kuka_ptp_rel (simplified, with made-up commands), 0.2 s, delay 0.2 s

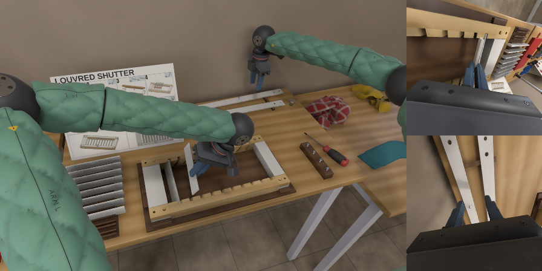R joints 99 35 -103 65 -80 86 117, 997 -310 107, -1 1 -100, -100 -3 1, 47. L joints 113 23 -115 121 95 -100 86, 612 73 98, 10 55 -83, 6 83 55, 5. Torso joints 598. Base. Camera 139 193 736, 68 -21 -70, -29 -96 1

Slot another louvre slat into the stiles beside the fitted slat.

L: PTP_REL {A1 -0.41, A2 0.31, A3 -0.44, A4 0.18, A5 -0.71, A6 0.27, A7 0.04}
L: GRIP(0.0)
